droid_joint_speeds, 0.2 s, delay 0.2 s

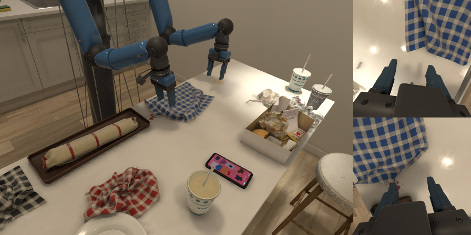R joints -13 16 102 8 -109 -70, 529 -81 1032, 12 17 -98, 99 -7 11, 60. L joints 11 16 102 12 -113 -93, 533 260 1032, 12 -18 -98, -99 -6 -11, 60. Torso joints 809. Base. Camera 1043 -650 1560, -49 61 -63, 73 67 9

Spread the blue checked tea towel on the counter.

[0.00, 0.02, -0.03, 0.00, 0.00, -0.02, 0.37, 0.00, 0.02, -0.03, 0.00, 0.00, -0.02, 0.36, 0.000, 0.000, 0.000, 0.00]
